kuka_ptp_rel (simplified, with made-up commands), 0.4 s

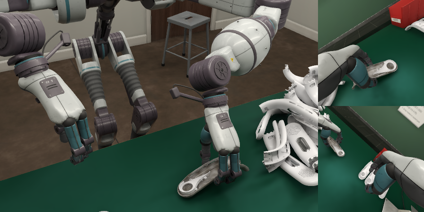R joints -39 112 80 108 80 -60 29, 769 -341 197, -1 -1 -100, 97 26 -1, 50, tips 21 22 153, 30 93 155, 6 93 155. L joints 122 30 -95 96 50 -66 78, 859 -13 48, 3 -9 -100, -100 1 -3, 47, tips 22 -23 153, 30 -92 155, 6 -89 155. Torso joints 288. Camera 1297 -396 655, -73 37 -58, 45 90 1

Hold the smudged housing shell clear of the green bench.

R: GRIP(50.5)
L: PTP_REL {A1 2.56, A2 -2.58, A3 -0.75, A4 -1.80, A5 1.76, A6 -1.10, A7 -7.85}
L: GRIP(32.1)
